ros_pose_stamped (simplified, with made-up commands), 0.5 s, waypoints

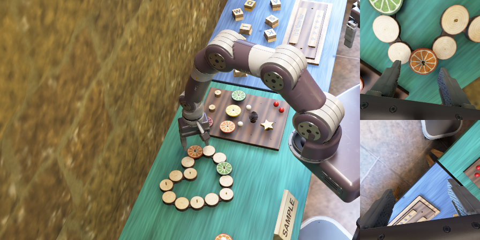R 313 -270 278, 0 0 -100, 0 100 0, 94. L 427 334 52, 0 0 -100, 35 93 0, 66. Base. Camera -465 890 1376, 57 -33 -75, -56 -83 -7
right_pose: {position: {x: 0.3125, y: -0.2702, z: 0.2784}, orientation: {x: 0.000, y: -1.000, z: 0.000, w: 0.001}}
right_gripper: {position: 0.0940}
left_pose: {position: {x: 0.4267, y: 0.3339, z: 0.0523}, orientation: {x: -0.180, y: -0.984, z: 0.002, w: 0.002}}
left_gripper: {position: 0.0665}
base: {forward: 0.0000, left: 0.0000, turn_left: 0.000}

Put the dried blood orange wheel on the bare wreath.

right_pose: {position: {x: 0.3126, y: -0.2715, z: 0.2780}, orientation: {x: 0.000, y: -1.000, z: 0.000, w: 0.000}}
left_pose: {position: {x: 0.4818, y: 0.2601, z: 0.0740}, orientation: {x: -0.077, y: -0.997, z: 0.000, w: 0.003}}
left_gripper: {position: 0.0695}
